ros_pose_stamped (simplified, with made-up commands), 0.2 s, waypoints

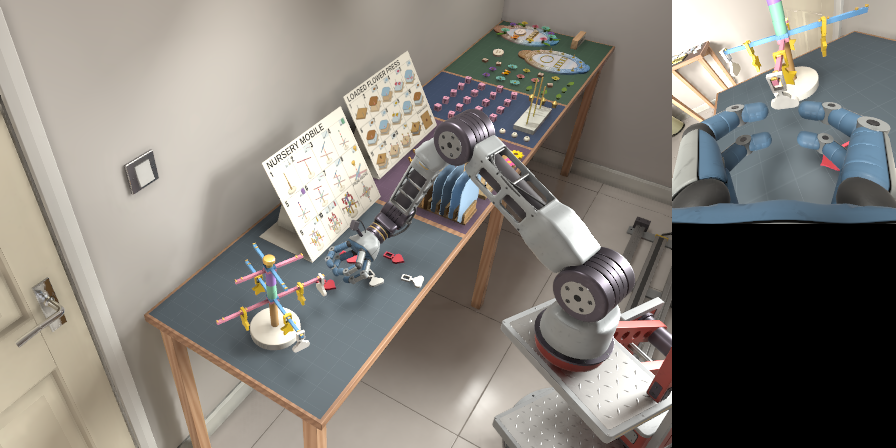R 637 -484 881, 90 25 -36, 16 -96 -25, 29, tips 18 -23 131, 18 22 131, -18 22 130, -18 -22 130. Base. Camera 1164 559 2047, -34 -68 -64, -89 45 0
pose: {position: {x: 0.6365, y: -0.4836, z: 0.8805}, orientation: {x: -0.826, y: -0.001, z: -0.543, w: 0.150}}
gripper: {position: 0.0293}
thumb: {thumb_x: 0.0181, thumb_y: -0.0229, thumb_z: 0.1311}
index: {index_x: 0.0184, index_y: 0.0225, index_z: 0.1311}
middle: {middle_x: -0.0184, middle_y: 0.0222, middle_z: 0.1304}
ring: {ring_x: -0.0184, ring_y: -0.0221, ring_z: 0.1303}
base: {forward: 0.0000, left: 0.0000, turn_left: 0.000}

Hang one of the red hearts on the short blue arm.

pose: {position: {x: 0.6346, y: -0.4899, z: 0.8637}, orientation: {x: -0.868, y: 0.054, z: -0.426, w: 0.249}}
gripper: {position: 0.0299}
thumb: {thumb_x: 0.0181, thumb_y: -0.0235, thumb_z: 0.1311}
index: {index_x: 0.0184, index_y: 0.0226, index_z: 0.1310}
middle: {middle_x: -0.0184, middle_y: 0.0223, middle_z: 0.1304}
ring: {ring_x: -0.0184, ring_y: -0.0220, ring_z: 0.1301}
base: {forward: -0.0001, left: 0.0001, turn_left: 0.000}
